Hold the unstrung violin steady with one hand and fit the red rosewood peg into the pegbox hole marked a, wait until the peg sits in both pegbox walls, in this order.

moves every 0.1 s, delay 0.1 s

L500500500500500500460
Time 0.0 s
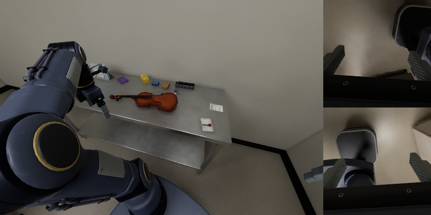C545 R608587263500600500580500441110e572537194 L432590336500600500580500441110e459534262

L507503501500501500460
L518507504500504500460
R500499499 L532512509500507500500
L544517513500509500460
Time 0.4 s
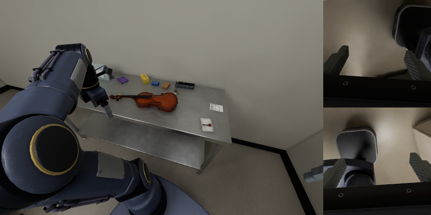C545 R608588263500600500580500441110e572537194 L439593338500600500577500437082e459534262

L552521514500510500460
L555522515500510499471
L556522515500511499500
L557523516500511499500
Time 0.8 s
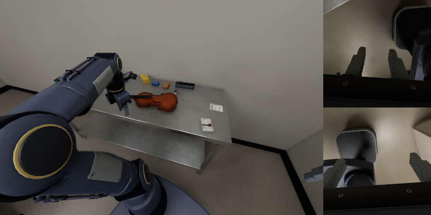C545 R608587263500600500580500441110e572537194 L461602344500600499567500426038e455534267

L558523516501511500500
L556522516501511499500
L557523516500512499500
L557523516500512499500
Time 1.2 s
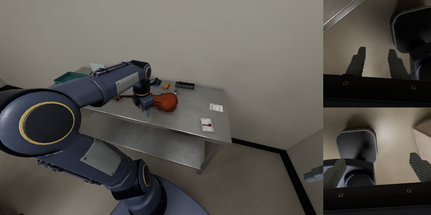C545 R608587263500600500580500441110e572537194 L485612351499600499554500416038e450534284

L556522516501511499500
L557522516501511499500
L557522516500511499500
L557523516500511500500e516524566
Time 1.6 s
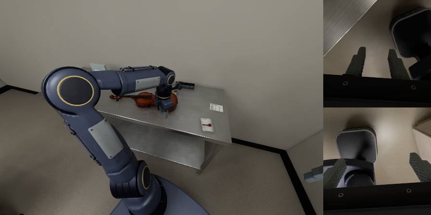C545 R608587262500600500580500441110e572537194 L508621357500600499540500408038e451540309

L556523515501511500500
L556523516501511499500
L556522516500511499500
L556522516500511500500
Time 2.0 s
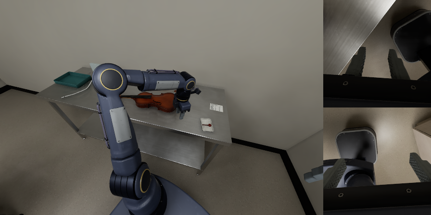C545 R608587262500600500580500441110e572537193 L532631364500600499525499403038e463551332

L555522516501511500500
L555523516501511499500
L556523517501511499500
L556523517501511500500
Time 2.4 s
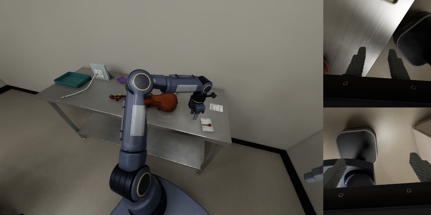C545 R608587262500600500580500441110e572537193 L555640370500600499509499400038e483564344

L552524515501511500500
L546526514501510500500e546538508
L532526510501507499500
L516527506
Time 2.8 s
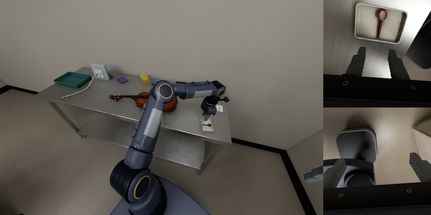C545 R608588262500600500580500441110e571537193 L574651375500600499496499400038e502579348

L502519503
hold
L498501501
hold
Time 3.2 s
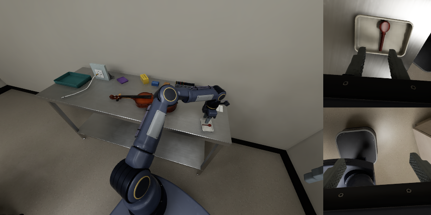C545 R608588262500600500580500441110e572537193 L575656376500600500495500400038e503582348

hold
hold
L499499499
L499498499
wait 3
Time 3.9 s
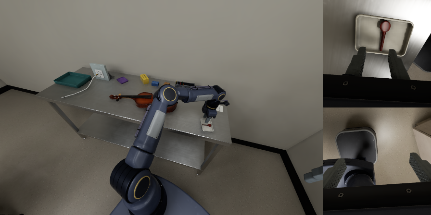C545 R608588262500600500580500441110e572537193 L575656376500600500495500400038e503581348

L506507496500501500500
L514516493500503500500
L520522491500504500500
L520521492500503500500
L514518493500502500500
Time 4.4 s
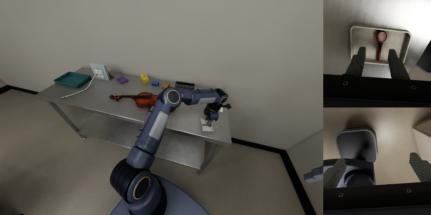C545 R608588262500600500580500441110e572537193 L581663374500600500492500400038e510587347

L507514496
L502510498
L500507500
L499505500
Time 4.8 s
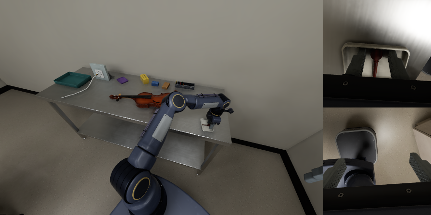C545 R608588262500600500580500441110e572537193 L584668373500600500490500400038e513590347

hold
hold
L499502499500500500462
L499500499
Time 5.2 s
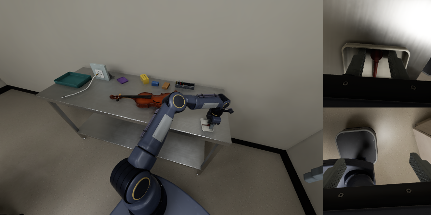C545 R608588262500600500580500441110e572537193 L584668373500600500491500400038e513590347

hold
hold
hold
hold
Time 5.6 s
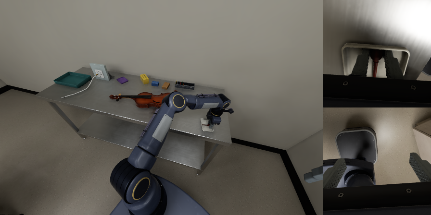C545 R608588262500600500580500441110e572537193 L584668372500600500490500400020e513590347

L499499500
hold
hold
hold
L499487499
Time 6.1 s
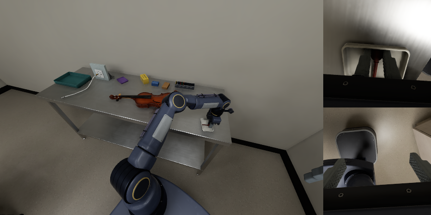C545 R608588262500600500580500441110e572537193 L584668372500600500490500400020e513590347

L497473499
L486463496e483479500
L471462492
L456464490
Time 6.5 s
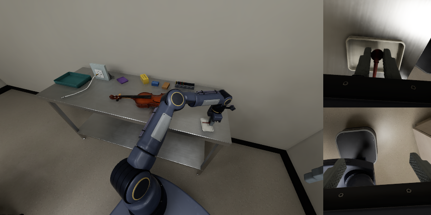C545 R608587262500600500580500441110e571537193 L581657371500600500490500400020e505581347

L446466487
L441469485
L440470485
L442471485e447469484
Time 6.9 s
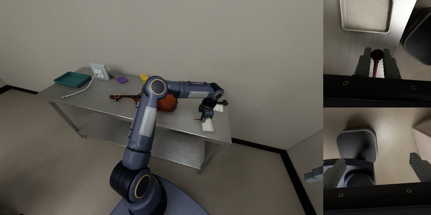C545 R608587262500600500580500441110e572537193 L559643366501600501490501400020e483564343

L445473486e451473481
L455477488
L467483491
L482491495
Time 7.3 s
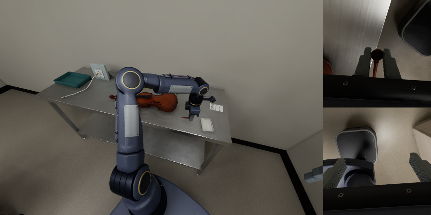C545 R608587262500600500580500441110e572537193 L540634361500600500491500400020e467554336

hold
hold
hold
hold
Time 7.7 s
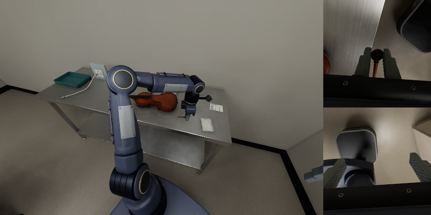C545 R608587262500600500580500441110e572537193 L537632361500600500490500400020e465554335

B501504502
B502512505
B504522508
B505530512
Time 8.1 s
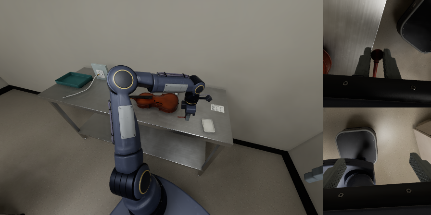C545 R608588263500600500580500441110e572537192 L536632361500600500490500400020e466554334

B507539516
B508546519
B510553521
B510559524
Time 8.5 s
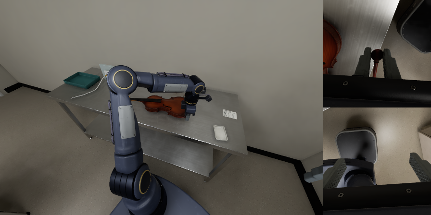C545 R608587263500600500580500441110e572537194 L537632361500600500491500400020e465554335

B511565527
B511569528
B512570529
B512573529
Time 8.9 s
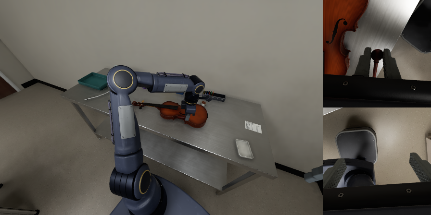C545 R608587262500600500580500441110e572537193 L537632361500600500491500400020e465554335

B512573529
B512571529
B512571530
B511567528
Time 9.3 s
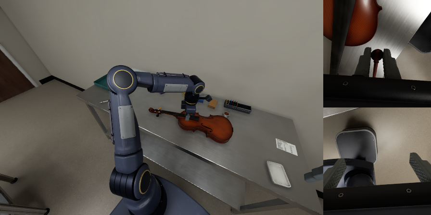C545 R608587262500600500580500441110e572537193 L537632361500600500491500400020e465554335

B510562525
B509557523
B509552521
B508545518
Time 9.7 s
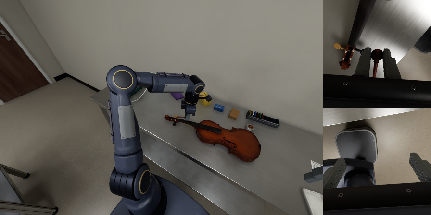C545 R608587262500600500580500441110e572537193 L537632360500600500490500400020e466554334

B507538515
B505529512
B504520509
B502511505
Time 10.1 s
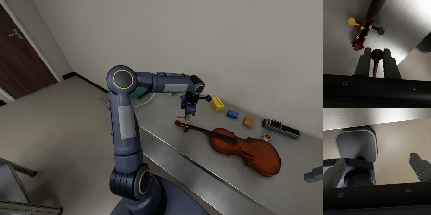C545 R608587262500600500580500441110e573537193 L537632360500600500491500400020e466554334

hold
hold
hold
hold
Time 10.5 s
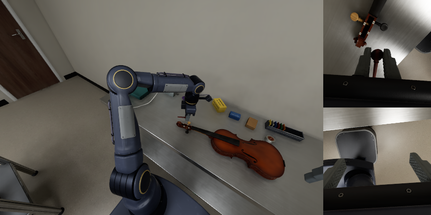C545 R608587262500600500580500441110e572537193 L537632361500600500490500400020e465554335

hold
R495504508501495500460 L499500501500497500500
R491509518503490499460 L499500502500493500500
R487514530505485499460 L499500504500490500500
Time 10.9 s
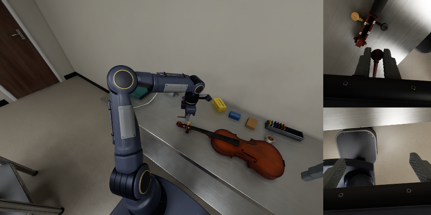C545 R607589266500600502584501446110e573537194 L537633361500600500495500400020e466554335

R484517538506480499500 L499500505500488500500
R482519542507478499460 L498501507500486500500
R480521544507476498473 L498502507500484501500
R480521544508476498500 L498502507500483501500
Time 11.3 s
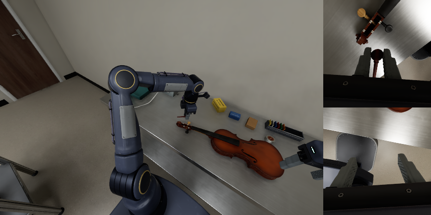C545 R600597283500599510597502474070e577536202 L536633364499600499515500401020e467554335

R481521544508477499500 L498501507500483500500
R480522545508477499500 L498502508500483500500
R479522545508476499500 L498503508500483500500
R479523544508476500500 L498504507500483501500
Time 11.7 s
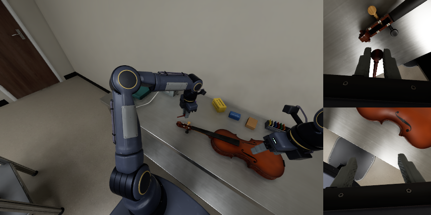C545 R591607302497598520600502508062e583536213 L535635367499600499539499408020e468554335

R480523544507476501500 L498504507500483501500
R479525545507476502500 L498506507500483500500
R479526544507477503500 L498507508500483500500
R479526543507477504500 L498507508500483500500
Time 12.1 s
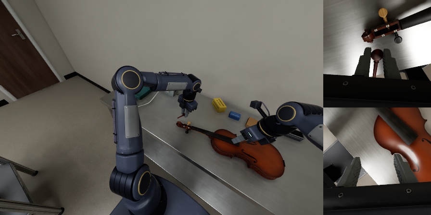C545 R583617320486596526591502541056e589540229 L535637371499600498560500420020e470555336

R478527544507476504500 L498507507500483500500
R479528544507476505500 L498508507500483500500e503506506
R479528542506476505500 L499508507500483501500e503507507
R479527542506477504500 L499509507500483501500
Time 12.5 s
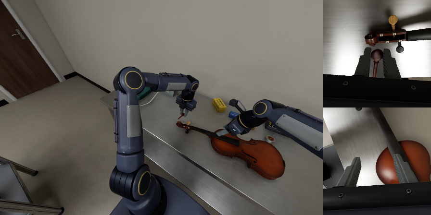C545 R574628338471592526572503569056e597550248 L534641374498600498578500437020e471557338

R479529542506477504500 L498510507500484500500
R480532535506481504500 L498515505500487500500
R481536528505486503500 L499519503500490500500
R484534518 L500519501
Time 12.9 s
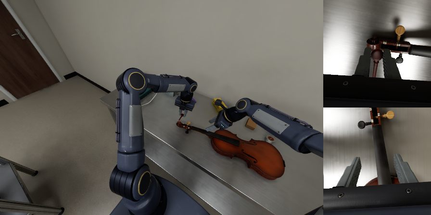C545 R565642353459588523550501587056e600565266 L534647377499600497589500454020e473559340

R488527509501498500500 L499516500500498500500
R494516502 L499509499
hold
hold
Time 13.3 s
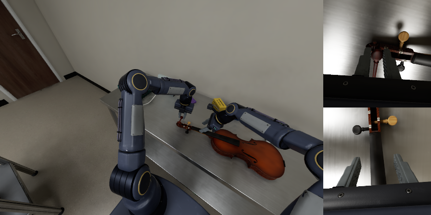C545 R562650356458588522548500588056e600569270 L534652377499600497589500455020e473560341

hold
R500499499
hold
L501499498
R500498498
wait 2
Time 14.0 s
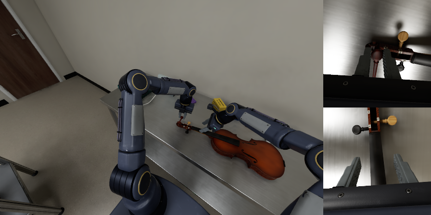C545 R562650356458588523548500588056e600569270 L534651377499600497589500455020e473560341

hold
R494510502
R489520505
R487524505
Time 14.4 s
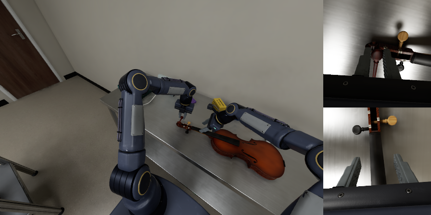C545 R561652356458588523548500588056e599571273 L534651377499600497589500455020e473560341

R489522505500500500500
R490520503
R492517503500500500500
R495510501
